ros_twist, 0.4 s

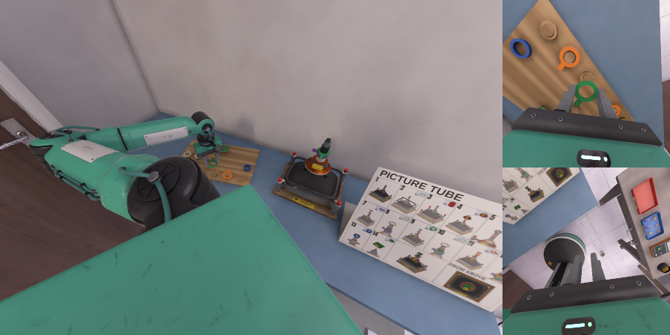R 454 -291 339, 1 0 -100, 17 -99 1, 18. L 220 633 88, 0 0 -100, -100 3 0, 41. Base. Head 59 47. Camera 93 69 643, 35 58 -73, 86 -52 0

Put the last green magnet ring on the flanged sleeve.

right_twist: {linear: {x: 0.000, y: 0.000, z: 0.000}, angular: {x: 0.00, y: 0.00, z: 0.00}}
right_gripper: {position: 0.018}
left_twist: {linear: {x: 0.097, y: -0.083, z: 0.068}, angular: {x: 0.00, y: -0.01, z: 0.70}}
left_gripper: {position: 0.032}
cmd_vel: {linear: {x: 0.000, y: 0.000}, angular: {z: 0.000}}
head: {pan: 0.00, tilt: 0.00}
